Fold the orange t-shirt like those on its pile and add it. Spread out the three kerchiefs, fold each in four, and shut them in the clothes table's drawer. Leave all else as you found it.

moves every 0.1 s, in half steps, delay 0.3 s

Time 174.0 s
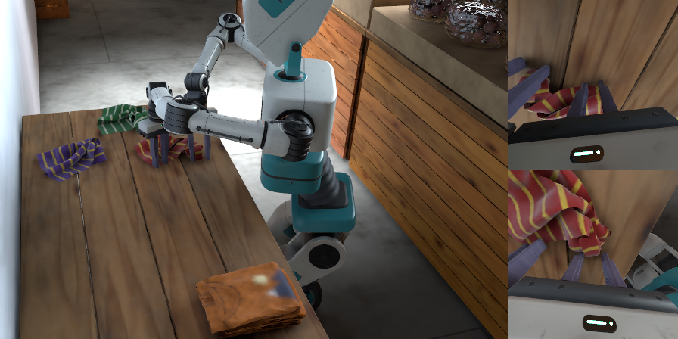C532 R468763682508597476595500531036e487674765 L435764673500600500429500429023e460682603

R492506497498500502493 L500506498500500500496
R492504497
R492506497500500500492 L500506498500500498496
R492506497
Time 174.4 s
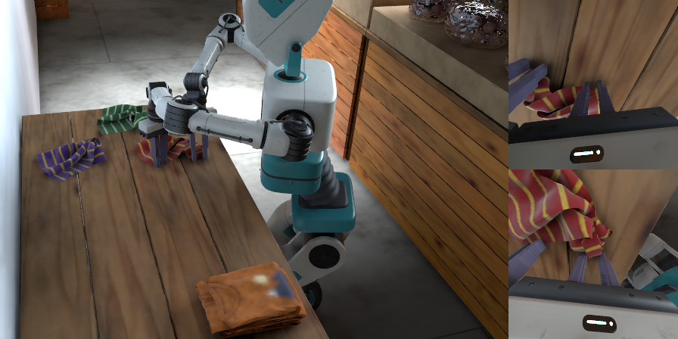C532 R467763682508597476595500531022e487674765 L435764673500600500429500429015e460682603

R490506497500500500495 L500506500498500500497
R490506497498500500500 L500506500498500500500
R490504497498500500495 L502506502498500500495
R490504497
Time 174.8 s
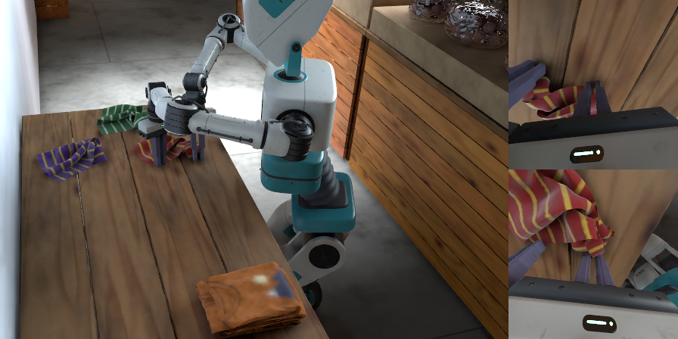C532 R467763682508597476595500531008e486674764 L435764672500600501429501429007e460682603

R488504497
R486504495
hold
L504508502
